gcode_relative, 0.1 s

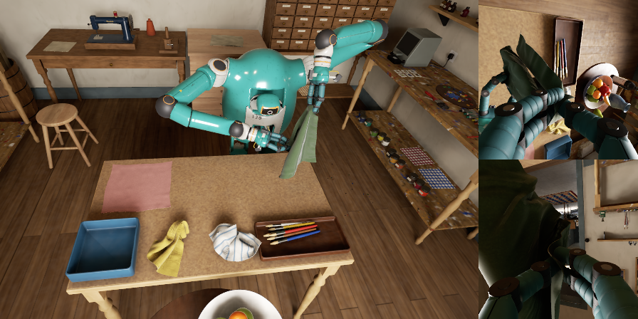R 389 46 220, 33 93 -17, -94 34 1, 0, tips 0 -5 146, 12 3 148, -12 3 147. L 432 93 440, 47 -10 -88, 88 0 47, 0, tips 0 4 145, 12 -2 146, -12 -3 148. Base. Camera 1262 -337 1000, -71 14 -69, 13 99 7

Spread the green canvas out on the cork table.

G4 P0
